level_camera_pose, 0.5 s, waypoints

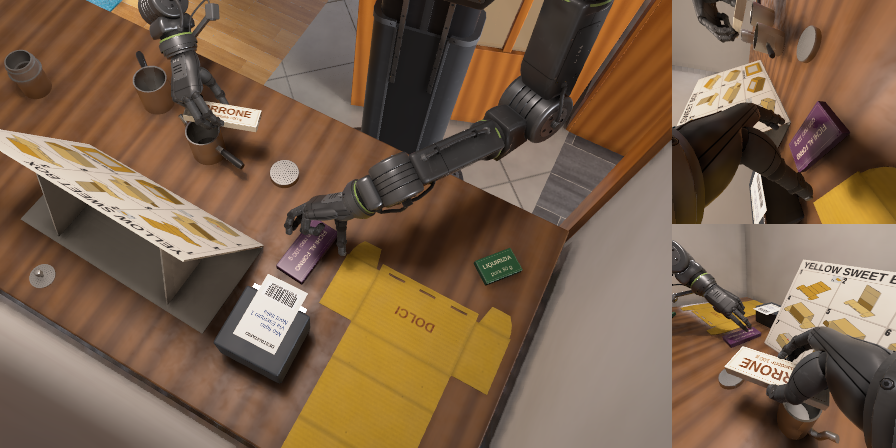R -188 849 610, 53 82 -21, -17 -14 -98, 37, tips 12 16 104, 19 65 105, 6 65 105, -8 36 47, -18 35 42. L -10 917 390, -23 84 -49, 90 -1 -44, 81, tips 13 11 103, 20 -89 104, 5 -89 105, -9 -34 55, -18 -33 50. Base. Camera 1758, 2 91 42, 100 -3 0
R453712402553582479483486402037t500500500i500500500m500500500r500500500l500500500 L497729348477584451590499456081t500500500i500500500m500500500r500500500l500500500 B500500500

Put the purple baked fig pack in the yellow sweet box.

R453712402553582479483486402022t502521495i499489498m499492498r500499500l500499501 L493728348469582452584500445081
